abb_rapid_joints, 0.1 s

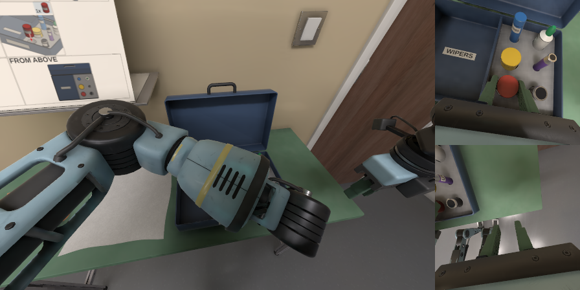R joints 137 77 -92 133 98 -93 46, 385 -327 147, 8 2 -100, 18 -98 -1, 29. L joints 125 -10 -102 106 60 -98 125, 420 -98 62, 59 9 -80, 15 -99 0, 38. Torso joints 344. Base. Head 0 44. Camera 217 0 459, 72 0 -69, 0 -100 0
T_ROB_R: MoveAbsJ [136.8,76.9,-92.3,132.8,98.2,-93.4,46.1], vmax, fine, tool0;
T_ROB_R: g_MoveTo 29.3;
T_ROB_L: MoveAbsJ [125.1,-9.9,-102.3,105.7,60.0,-98.1,125.5], vmax, fine, tool0;
T_ROB_L: g_MoveTo 38.0;
Set_torso [344.1];
Set_base [0.0,0.0,0.0];
Set_head [0.1,44.0];

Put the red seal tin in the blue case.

T_ROB_L: MoveAbsJ [124.6,-10.0,-102.9,105.6,59.5,-97.9,125.7], vmax, fine, tool0;
T_ROB_L: g_MoveTo 32.5;
Set_base [-0.1,0.0,0.0];
